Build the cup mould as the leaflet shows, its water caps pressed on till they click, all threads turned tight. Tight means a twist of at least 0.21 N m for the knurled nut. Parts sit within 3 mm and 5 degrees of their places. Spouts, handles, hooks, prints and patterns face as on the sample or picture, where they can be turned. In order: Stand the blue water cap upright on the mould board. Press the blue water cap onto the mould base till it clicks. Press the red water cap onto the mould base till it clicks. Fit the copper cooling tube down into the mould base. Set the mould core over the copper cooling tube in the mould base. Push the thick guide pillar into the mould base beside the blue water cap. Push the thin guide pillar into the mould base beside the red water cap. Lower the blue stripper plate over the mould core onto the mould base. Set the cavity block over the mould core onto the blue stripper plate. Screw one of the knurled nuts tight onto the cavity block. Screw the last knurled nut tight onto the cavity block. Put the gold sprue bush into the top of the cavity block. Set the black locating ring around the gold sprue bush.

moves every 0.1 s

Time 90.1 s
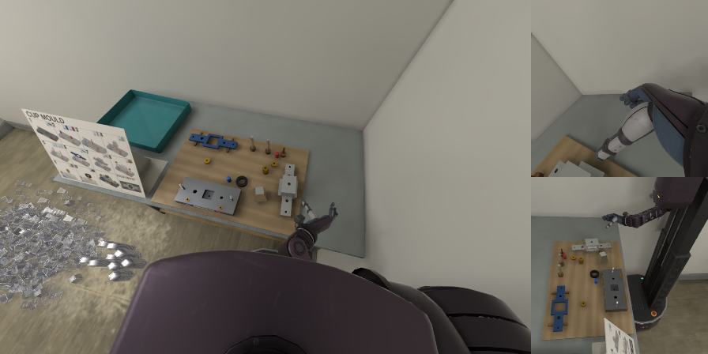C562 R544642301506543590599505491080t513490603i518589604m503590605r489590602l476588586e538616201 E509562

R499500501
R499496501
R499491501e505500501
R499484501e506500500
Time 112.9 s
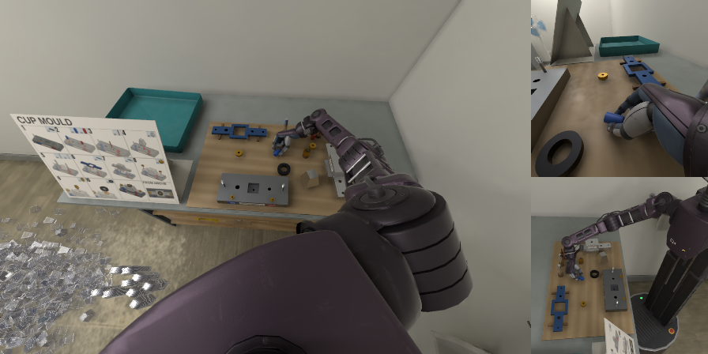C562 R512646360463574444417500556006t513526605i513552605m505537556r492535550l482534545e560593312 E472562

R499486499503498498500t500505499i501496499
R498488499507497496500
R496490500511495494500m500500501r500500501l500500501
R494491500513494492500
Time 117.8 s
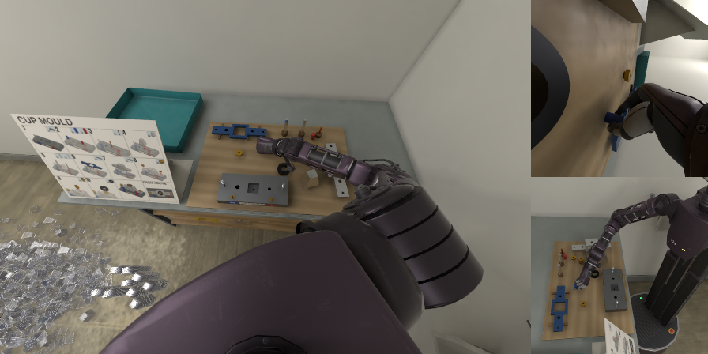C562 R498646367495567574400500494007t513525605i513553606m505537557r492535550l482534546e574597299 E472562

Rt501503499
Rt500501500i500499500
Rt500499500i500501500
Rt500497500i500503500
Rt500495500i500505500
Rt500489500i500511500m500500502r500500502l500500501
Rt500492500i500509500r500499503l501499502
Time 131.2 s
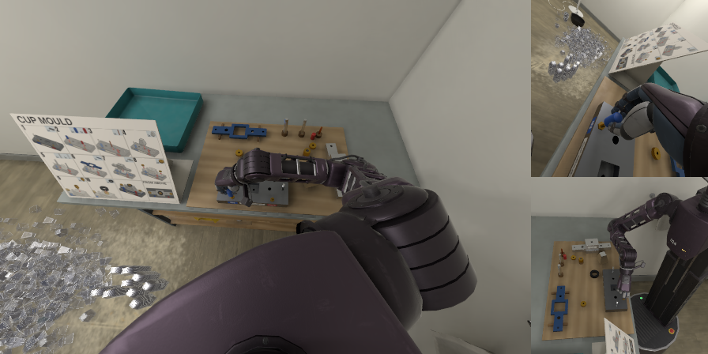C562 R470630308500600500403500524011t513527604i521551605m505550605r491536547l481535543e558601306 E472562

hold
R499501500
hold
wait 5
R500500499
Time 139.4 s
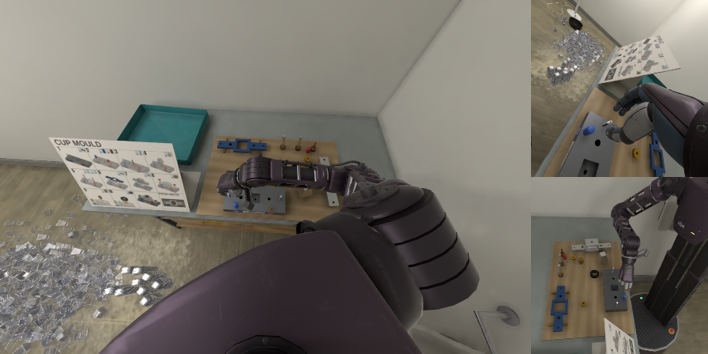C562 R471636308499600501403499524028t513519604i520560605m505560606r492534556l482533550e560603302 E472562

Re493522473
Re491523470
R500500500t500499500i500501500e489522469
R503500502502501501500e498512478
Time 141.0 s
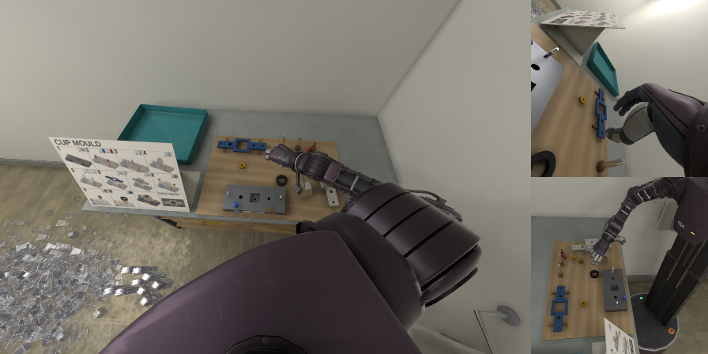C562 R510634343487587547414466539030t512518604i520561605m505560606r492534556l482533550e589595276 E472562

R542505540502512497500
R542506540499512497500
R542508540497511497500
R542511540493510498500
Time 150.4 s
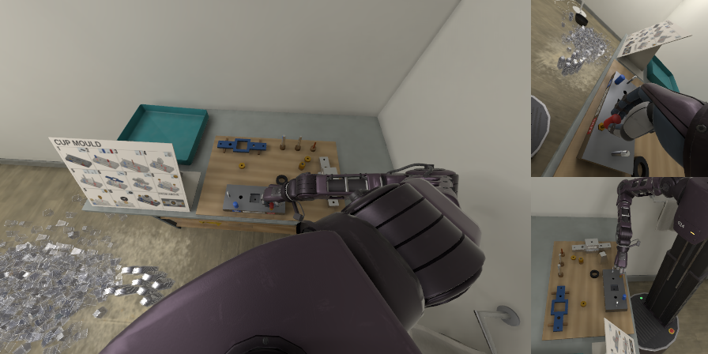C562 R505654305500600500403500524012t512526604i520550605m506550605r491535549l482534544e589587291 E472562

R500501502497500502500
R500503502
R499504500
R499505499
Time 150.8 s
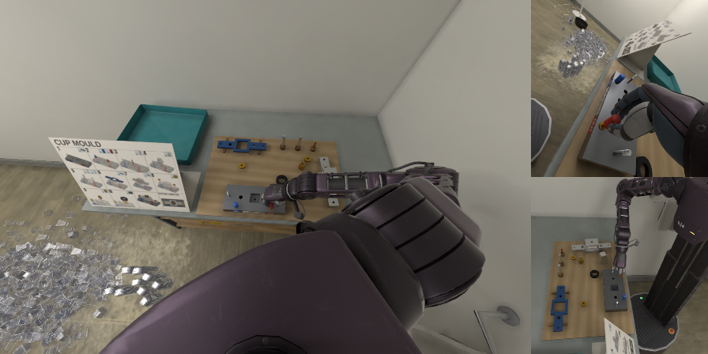C562 R505655306498600497403499524012t512526604i520550605m506550605r491535549l482534544e589586292 E472562

R499505499
R499504500
R499503500
R499502500
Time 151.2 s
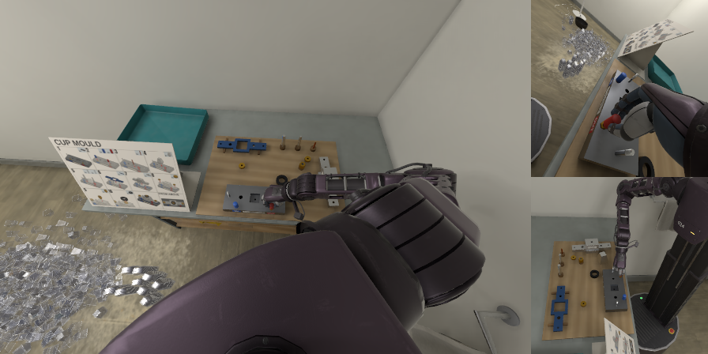C562 R505657306498600497403499524012t512526604i520550605m506550605r491535549l482534544e588587291 E472562

hold
hold
hold
R499502500t502511497i499492497m499496499l500500501
R499505500t503518494i498489496m499493497
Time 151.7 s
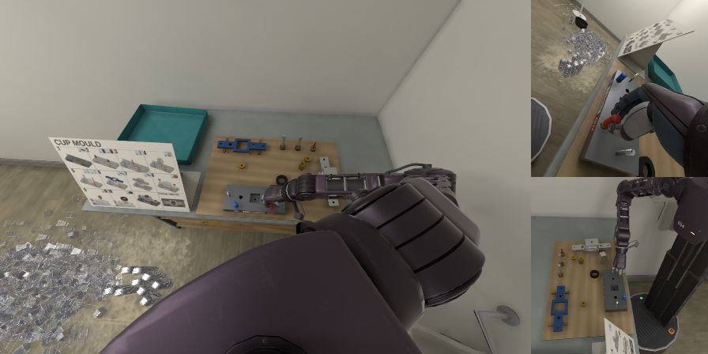C562 R505658306498600497403499524011t512526604i520549605m506550605r491535549l482534544e588587291 E472562

R499506499t504521493i498488496m499492497r500501499l500501499
R499506499
R499507500i497488495
R499507500t503519493i497487495r500500499
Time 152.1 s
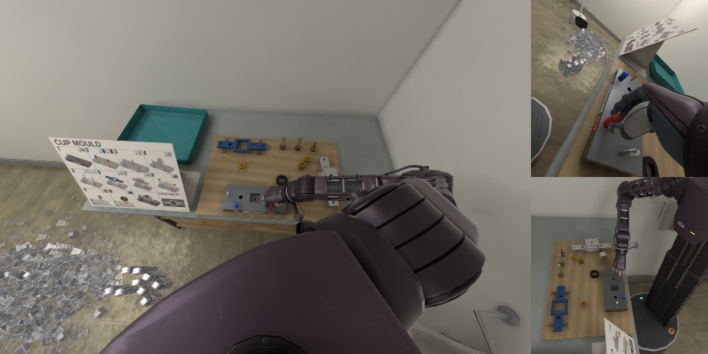C562 R505660306498600497403499524009t513527604i520549606m505549605r491536548l482535543e588588291 E472562

R499509500t503522491i497486494m500492496
R500511500t503525490i498485494m500491496
R500513500t504528488i497484493m500490496
R500514500t503529487i497486494m499488494
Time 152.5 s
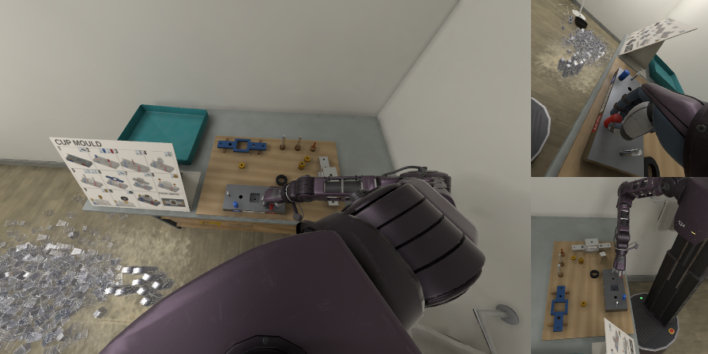C561 R505661307497600498403498524009t513527604i521548605m505549604r491536547l482535543e587589291 E472562

hold
R500511500
hold
R499509501
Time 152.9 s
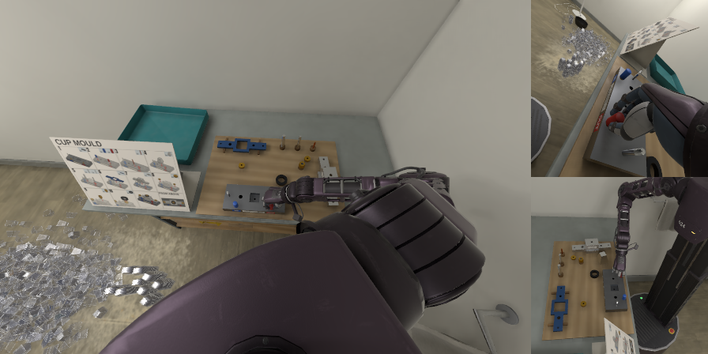C561 R505662307498600498403498524007t512528604i521548605m502547604r491536547l482535543e587590291 E472562

hold
R499508501
R499506501
R499503501
R499500501
R499499501
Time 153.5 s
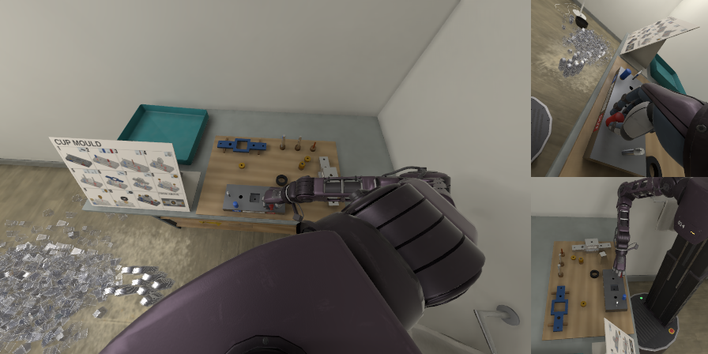C562 R505661306498600497403499524007t512528604i522548605m502548604r491536547l482535543e587589291 E472562

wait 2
R498499501t503524490i496488495m502490495r500501499l500500499
R498498501t502518493i497491496m502493496
R498497501t502514495i497493497m502495497
Rt501511497i497494498m501496498
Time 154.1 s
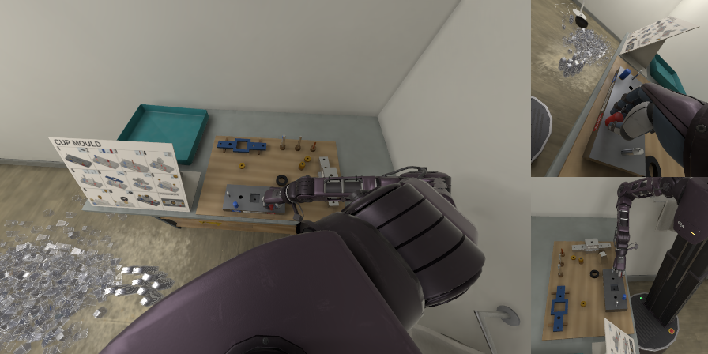C562 R505661306498600497403499524009t513528604i521549605m504549604r492537547l481535542e587589290 E472562

R498497500t500509497m501497498
Rt500507498i498494499m501497499
Rt500507498i499495499r500500501l500500501
Rt500506498m500497499r500499501
R499498500r500499502
Rt500506499i499496499m500498499l501499501
Rl501499502
Rt500506499i499497499r500500501
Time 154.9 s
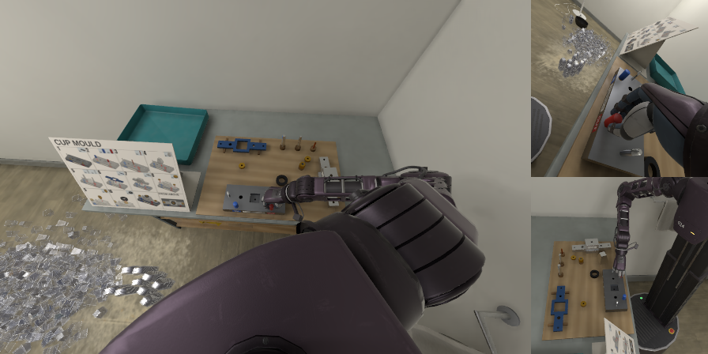C562 R505661306498600497403499524011t513525605i521550606m505550605r492536549l482534544e587589291 E472562

hold
Rt500503499i500498499m500499499
R499500500t500500499i500499500m500499500r500500499l500500499
Rt500498500i500502500m500502500
Rt500496500i499504500m500504500
Rt500491500i500512499m500510500r500500501l500500501
Rt500493500i499510499r500500503l500500502
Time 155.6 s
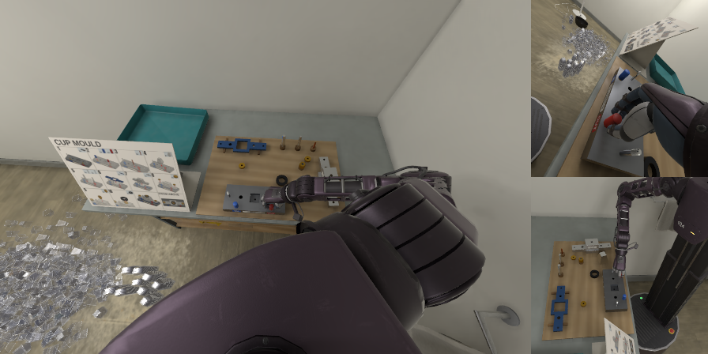C562 R505661306498600498403499524017t513523605i520553606m505552605r492535548l482534544e587589291 E472562

Rt500497499i500506499r500499503l500499503
Rt500501500m500502500l500500502
Ri500499500r500500502
R499496499t500500501i500500501m500501500r500500502l500500501
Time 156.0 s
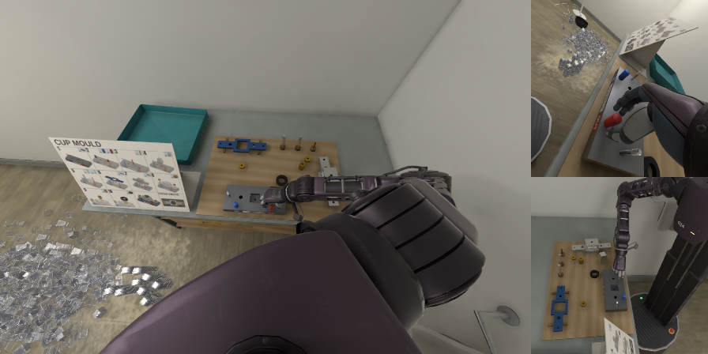C562 R505661306498600497403499524029t513518605i520560605m505560605r492535552l481534547e587589291 E472562

R499489499i500501500l500500501
R501481502502501501500r500500502l500500501
R504477506506503503500t500500499i500500499r500499503l501499503
R510478512511505505500r500499502
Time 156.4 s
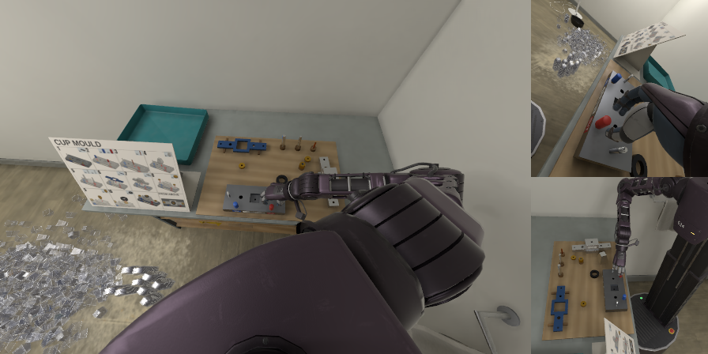C562 R506654307496600501403496526030t513518605i520561605m505561605r492535554l481533548e590585290 E472562

R516482520515506506500l501500501
R521486528517508505500l500500501
R524490533517510504500
R527493538516513503500
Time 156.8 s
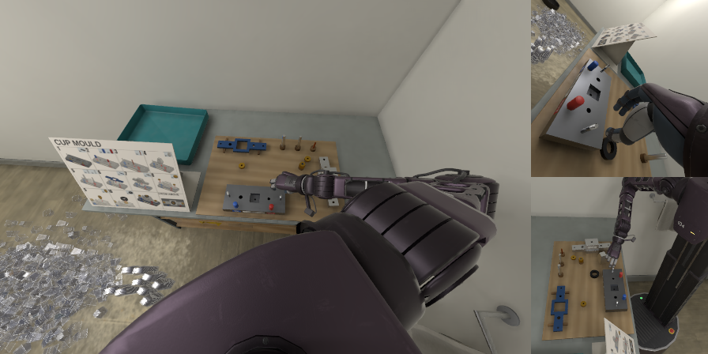C562 R515648320490596525408482535030t513518604i520561605m505561605r492534555l482533550e596580283 E472562

R529496542515515502500
R531497546512517501500
R533499548509518501500
R533500550505518501500
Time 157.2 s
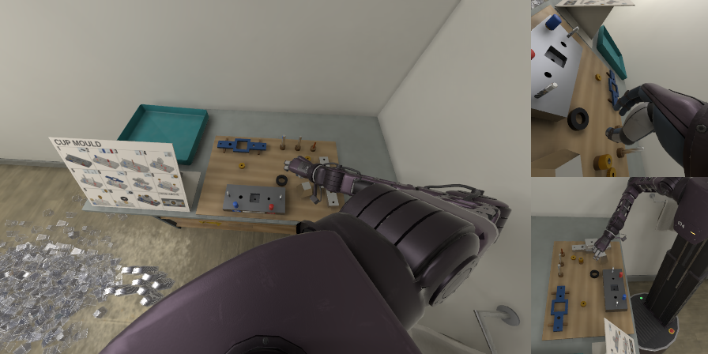C562 R528646339496591541418473551030t513518604i520561605m505561605r492534555l482533551e598583275 E472562

R533502551501519502500
R532502552498518502500
R532503552495518503500
R531504550491517503500
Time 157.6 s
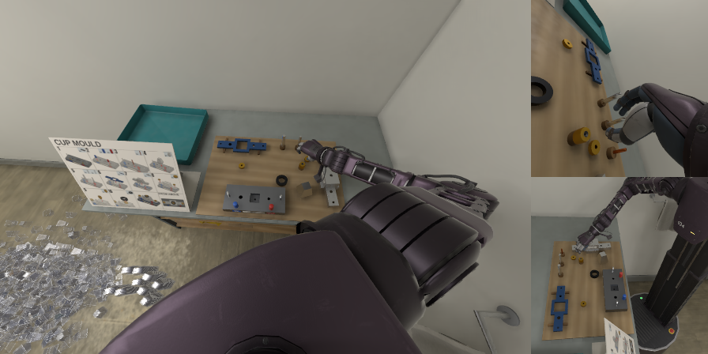C562 R540647356502592538432473568030t513518604i520561605m505561605r492534555l482533551e596584280 E472562

R530505548488516503500
R527505544486513503500
R525505539485511503500
R523505533485509502500e484481539
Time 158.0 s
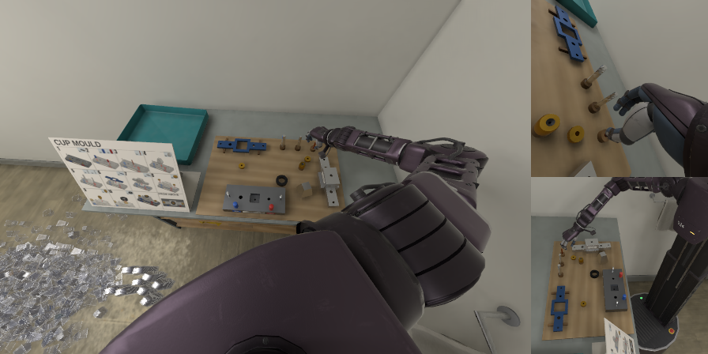C562 R552650375503598518449486585030t513518604i520561605m505561605r492534555l482533551e592575297 E472562

R521506529486508502500
R516507524487507502500
R509507518490505502500
R503507510493502502500
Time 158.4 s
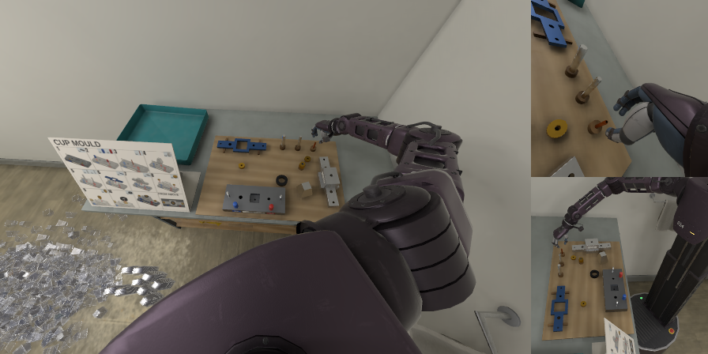C562 R558653383501600501456499590030t513518604i520561605m505561605r492534555l482533551e584574307 E472562

hold
hold
hold
hold
R499500499
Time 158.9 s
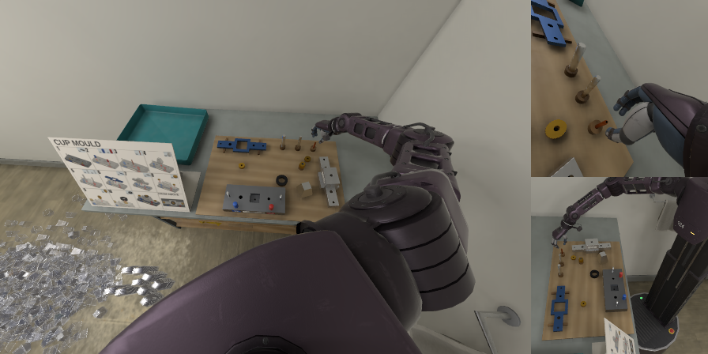C562 R559654384500600500456500590030t513518604i520561605m505561605r492534555l482533551e582576308 E472562

hold
hold
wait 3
R498499498
R498498497
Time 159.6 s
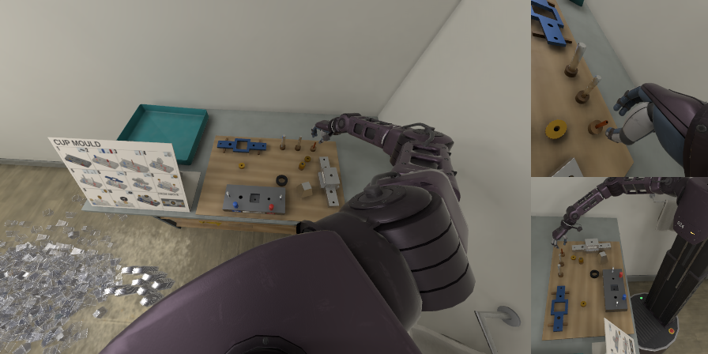C562 R559654384500600500456500590030t513518604i520561605m505561605r492534555l482533551e582576308 E472562

hold
hold
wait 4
R498504499t500504500i500497500m500495500
R498509498
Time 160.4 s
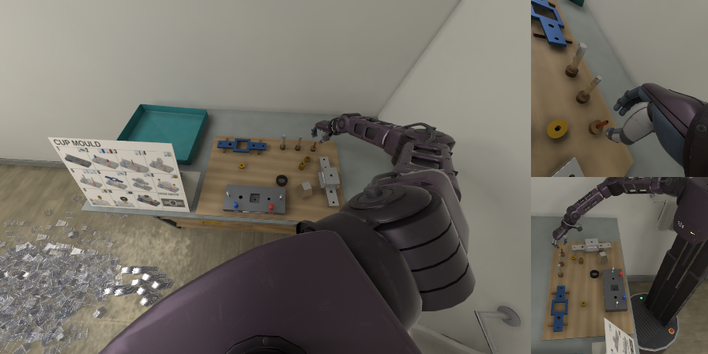C562 R558654383500600500456500590029t513518604i520560605m505560605r492534555l482533551e583576308 E472562

R498514498i500496500m500495500
R499516498t500503500i500497500m500497500
R499515498t500503500i500497500
R499511498t500501500i500501500l500500499
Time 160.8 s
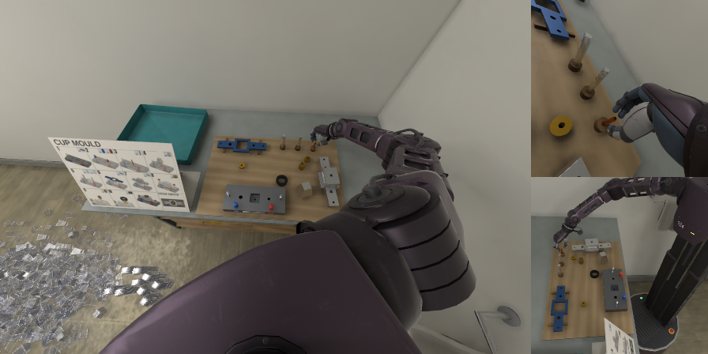C562 R558660383500600500456500590021t513522604i520556605m505555605r492534555l482533551e579581308 E472562

R499506499t500504499i499499500m500497499r500500498l501500498
Rt500501500i500501500m500499500r499500500l500500499
Rt500504499i500498500m500498499r500500499l500500499
Rt500499501m500501501r500500501l500500501
Rt500502500i500499500m500499500
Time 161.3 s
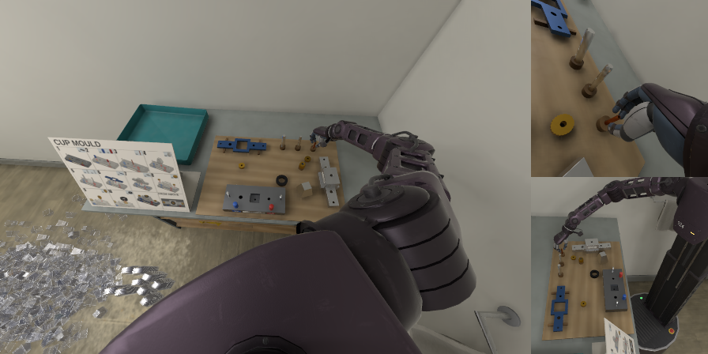C562 R558662383500600500456500590016t513526604i520555605m505553605r491534555l482533549e578582308 E472562

Rt500502501i500497501m500496501
Rt500503500
Rt500503500i500496500m500495500
Rt499504500i500494500m500494500
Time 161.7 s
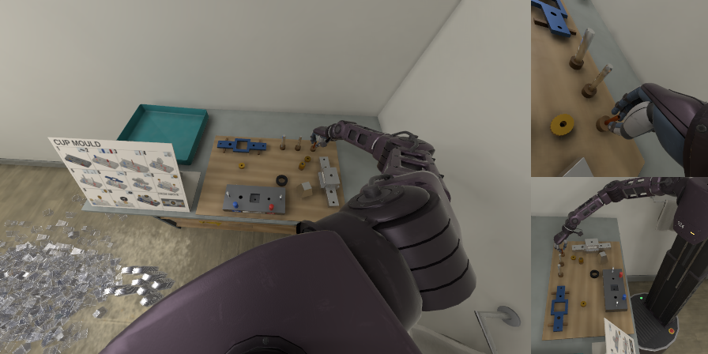C562 R558662383500600500456500590009t513528604i520552605m505548605r492534555l482533550e578582308 E472562

Ri500494500m500494500
Rt500503500i500495500m500495500
Rt500504500i500493499m500496499
Rt500501500i500496499m500499499
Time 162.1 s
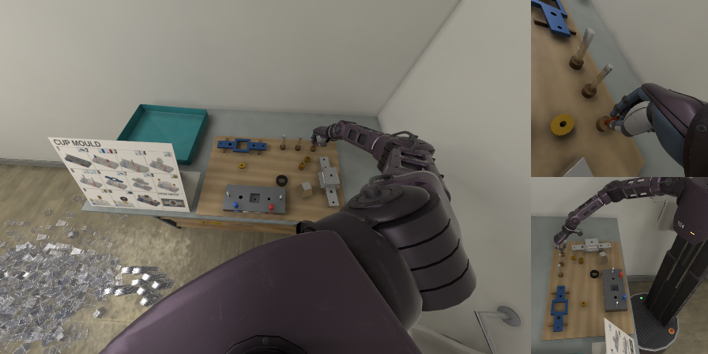C562 R558662383500600500456500590001t512531605i521546606m505543605r492534555l482533550e578582308 E472562

Rt501505498m500498498r500500499l500500499
Rt501506498i499498499m500498499r500500497l500500498
Rt501507498i499497499m500497499l501500498
Ri498496499m500498500l501500498
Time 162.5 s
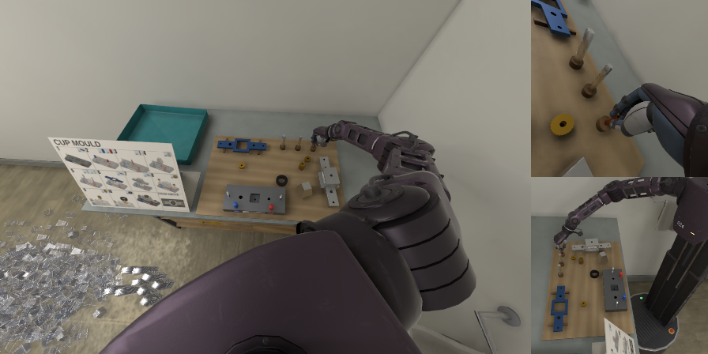C562 R558662383500600500456500590000t512533604i521546606m505541604r492534553l482533548e578582308 E472562

Rr500500498l501500498
Ri498494498r500500498
Rl500500498
R499498499
